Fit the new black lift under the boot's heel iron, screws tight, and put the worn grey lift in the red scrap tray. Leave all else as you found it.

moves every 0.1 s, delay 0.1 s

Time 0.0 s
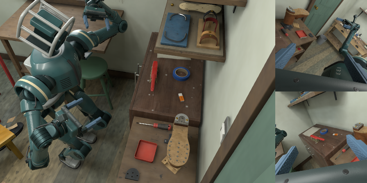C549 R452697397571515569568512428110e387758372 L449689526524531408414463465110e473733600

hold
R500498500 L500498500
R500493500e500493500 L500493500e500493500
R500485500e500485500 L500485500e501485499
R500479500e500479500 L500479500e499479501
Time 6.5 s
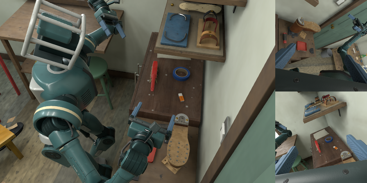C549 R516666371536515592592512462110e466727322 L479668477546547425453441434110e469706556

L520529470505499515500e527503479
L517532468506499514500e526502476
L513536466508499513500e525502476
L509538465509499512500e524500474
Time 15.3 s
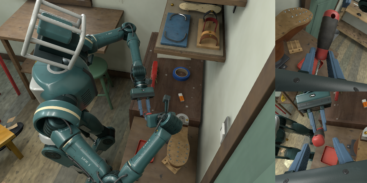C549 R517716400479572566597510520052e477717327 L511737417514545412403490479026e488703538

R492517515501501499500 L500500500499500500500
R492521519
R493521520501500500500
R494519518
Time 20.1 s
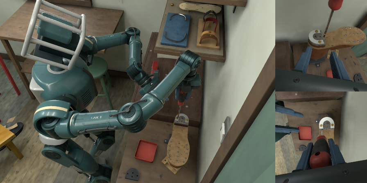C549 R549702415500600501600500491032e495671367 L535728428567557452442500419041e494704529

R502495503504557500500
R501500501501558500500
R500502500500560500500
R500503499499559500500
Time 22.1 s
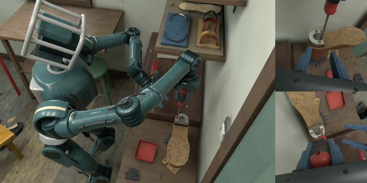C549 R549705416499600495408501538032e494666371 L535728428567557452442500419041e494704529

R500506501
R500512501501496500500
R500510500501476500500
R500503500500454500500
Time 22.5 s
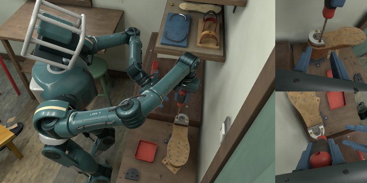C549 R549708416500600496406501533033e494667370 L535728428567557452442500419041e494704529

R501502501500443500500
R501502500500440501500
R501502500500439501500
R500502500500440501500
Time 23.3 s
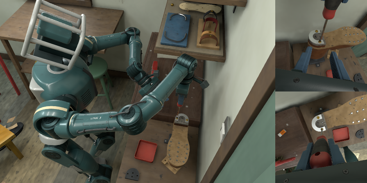C549 R549708416505600500479501402032e495671365 L535728428567557452442500419041e494704529

R500502501500440500500
R499502501500440500500
R500502500500440501500
R500502500501439501500
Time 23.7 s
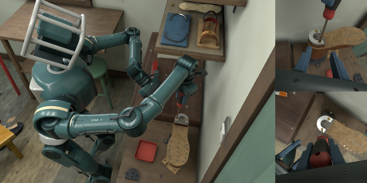C549 R549708417503600503561501421032e496673364 L535728428567557452442500419041e494704529

R499502500501440501500
R499502500500440500500
R499502500500440500500
R500502500500440501500
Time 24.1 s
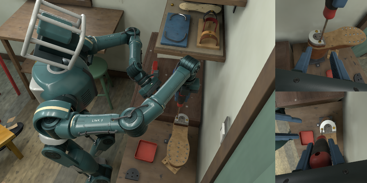C549 R549708417499600504600501496032e496675365 L535728428567557452442500419041e494704529

R500502500500440501500
R500502499501440500500
R500502499501440500500e499493503
R500502500500440500500
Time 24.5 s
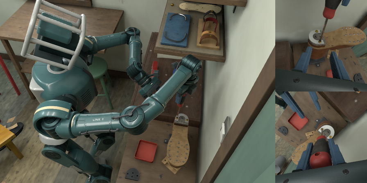C549 R549708416496600503567501574032e497676368 L535728428567557452442500419041e494704529

R500502500500440500500
R501502500500444500500
R501502499500465501500
R501502500500487500500
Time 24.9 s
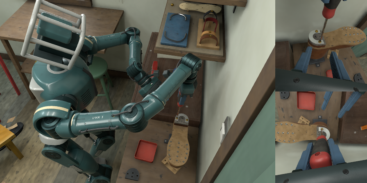C549 R548707416496600498492501600032e497674370 L535728428567557452442500419041e494704529

hold
R500502500
hold
R500501500
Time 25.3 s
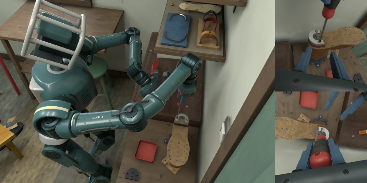C549 R548707416496600498487501599032e497674370 L535728428567557452442500419041e494704529

R501497500
R501493500500504500500e498492503
R500493500500525500500e496487501
R499496500500547500500
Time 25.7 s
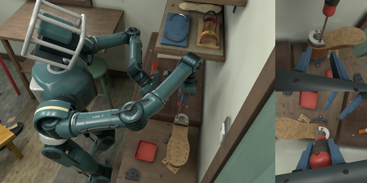C549 R549706416496600498493501600032e496673370 L535728428567557452442500419041e494704529

R500499500500558499500
R501500501500560499500
R500500501500561500500
R500499500500561500500
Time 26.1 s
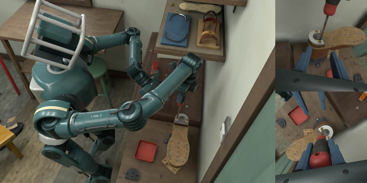C549 R549706417496600502570501572032e495670369 L535728428567557452442500419041e494704529

R501499500500561500500
R501500501500560500500
R500500500500561500500e497492495
R501500499499561500500
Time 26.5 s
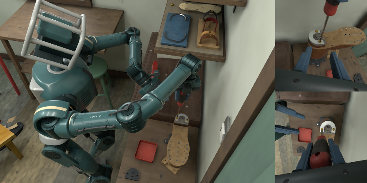C549 R549706417499600505600501491032e495669367 L535728428567557452442500419041e494704529

R500499500499560500500
R500500500499561500500
R501500500500561499500
R501500499500561499500
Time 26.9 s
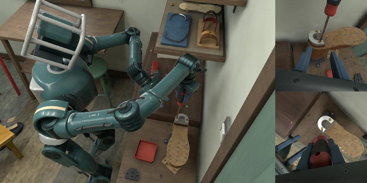C549 R549705417503600503556501417032e493666366 L535728428567557452442500419041e494704529

R500500499500560500500
R500499499499561500500e496489506
R500499500499561500500
R500499500499561500500
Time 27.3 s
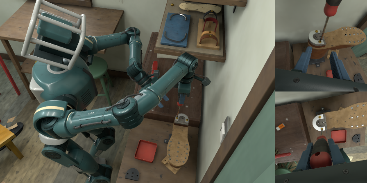C549 R549706416504600500471501404032e492662366 L535728428567557452442500419041e494704529

R500500499500561500500
R499500499500560499500
R499500499499560499500
R499500500499557500500
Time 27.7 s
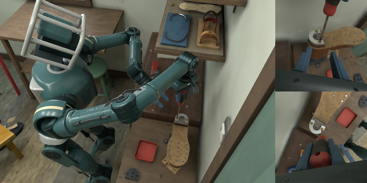C549 R549706416503600497408502462032e491659369 L535728428567557452442500419041e494704529

R500500500500537500500
R500499500500514500500
R500499499
hold
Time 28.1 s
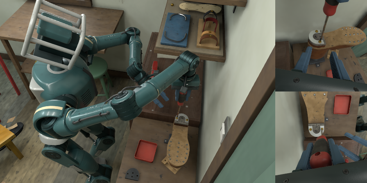C549 R549705416501600495400501505032e491658372 L535728428567557452442500419041e494704529

R500501500
R500505500
R500508500500496500500
R500506500500476500500
R500503500500453500500
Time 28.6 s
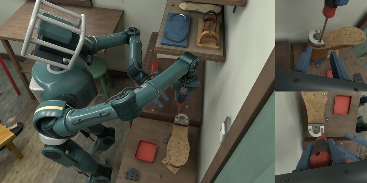C549 R549707416501600495400501503032e491659371 L535728428567557452442500419041e494704529

R501502500501442501500
R501502500500440501500e501504493
R500502501500439501500
R500502501500439500500
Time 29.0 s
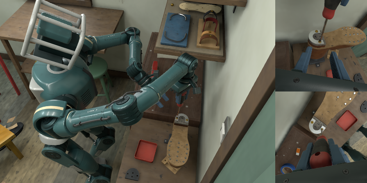C549 R549707416504600498426501433032e492661368 L535728428567557452442500419041e494704529

R500502501500439501500
R500502500501439501500
R500502500501438501500
R499502500500439500500
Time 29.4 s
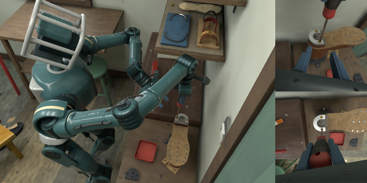C549 R549707416505600501506501400032e493664365 L535728428567557452442500419041e494704529

R499502501500440500500
R499502500500440501500
R500502500500439501500
R499502500500439501500
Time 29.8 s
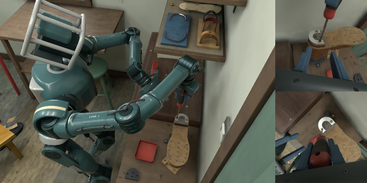C549 R549707417502600505581501441032e494667365 L535728428567557452442500419041e494704529

R499502500500439500500
R499502499500439500500e501502504
R500502499500439501500
R500502499500439501500
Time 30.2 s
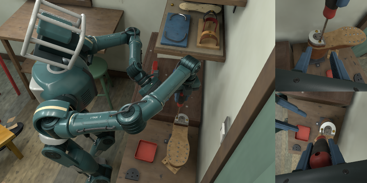C549 R549707417498600504597501526032e495670366 L535728428567557452442500419041e494704529

R500502500500438500500
R500502499500439500500
R500502500500439500500
R500501500500443500500
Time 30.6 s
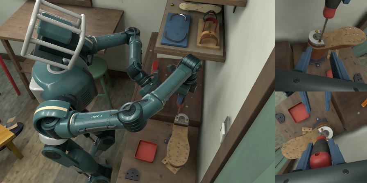C549 R548707416496600501541501591032e496671369 L535728428567557452442500419041e494704529

R501497500500464500500
R501493500500490500500
R500492500500522500500
R499496501500547500500
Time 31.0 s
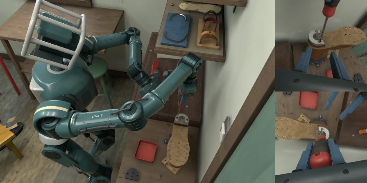C549 R549706416496600498490501599032e496671370 L535728428567557452442500419041e494704529

R500500500500559500500
R500500500500560500500
R500500500500561500500
R500499501500560500500e497493494
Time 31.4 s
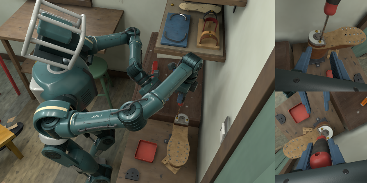C549 R549705416496600502562501579032e496670369 L535728428567557452442500419041e494704529

R501500501499560500500
R501499501499561500500
R501500500500561500500
R501499499500561499500
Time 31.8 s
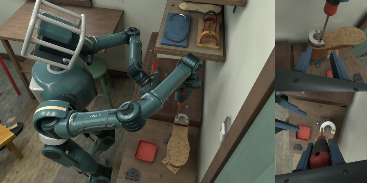C549 R549705417498600504600502503032e494668367 L535728428567557452442500419041e494704529

R500500499499561499500
R500500500499561500500
R501500500500561500500
R501499500500561500500e496490503
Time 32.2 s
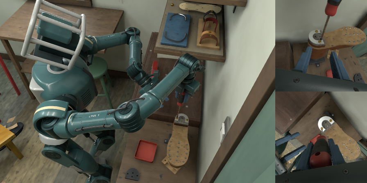C549 R549705416502600504573501432032e493666365 L535728428567557452442500419041e494704529

R500500499499561500500
R500499499499560499500
R500500499500561499500
R500500499500560500500
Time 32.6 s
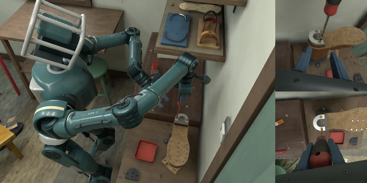C549 R549705416505600500481501402032e492662367 L535728428567557452442500418041e494704529

R500500500500561500500
R500499500499561500500
R499499499499561500500
R499499499500556500500e497493508
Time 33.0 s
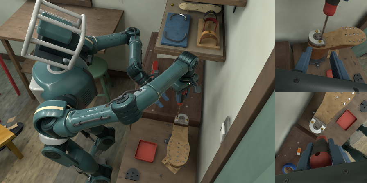C549 R549705416503600497412501453032e491660370 L535728428567557452442500418041e494704529

R499500500500536500500
R500500500500514500500
R500500500
hold
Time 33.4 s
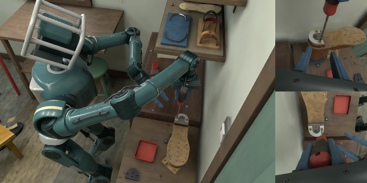C549 R549705416501600496400501505032e490658372 L535728428567557452442500419041e494704529

hold
R500504500
R500509500500496500500
R501507500500476500500
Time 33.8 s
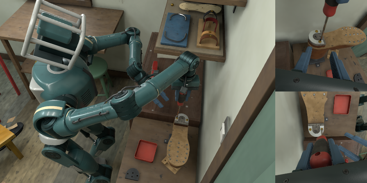C549 R549707416501600496400501504032e490658372 L535728428567557452442500419041e494704529

R500502500500453500500
R500502501500441500500
R501502501500439500500
R501502500501439501500
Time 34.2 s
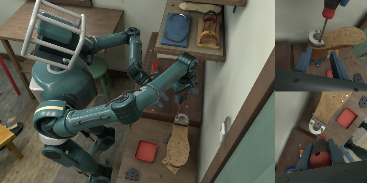C549 R549707416504600497419501441032e491660369 L535728428567557452442500419041e494704529

R501502500501439501500
R500502501500439500500
R499502501500439500500
R500502501500439501500
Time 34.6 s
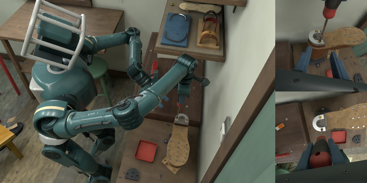C549 R549707416505600501494501400032e492663366 L535728428567557452442500419041e494704529

R500502500500439501500e502506498
R499502500500440501500
R499502500500439501500
R499502500500439501500
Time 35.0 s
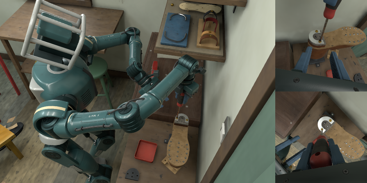C549 R549707417503600504574501433032e493666365 L535728428567557452442500419041e494704529

R499502500500439501500
R499502500500439501500
R499502499500439501500
R500502499500440501500
